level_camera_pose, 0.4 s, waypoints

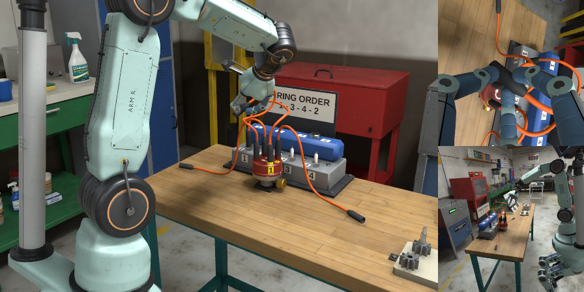R 62 319 1129, -28 74 61, 75 -23 62, 20, tips 0 -24 146, 14 3 147, -15 4 148. Base. Camera 1392, -1 36 93, 100 2 0
R516580532472574561575477562020t500500500i500500500m500500500 B500500500

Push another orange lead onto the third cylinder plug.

R540577534475567570531437571004i484499493m516497492
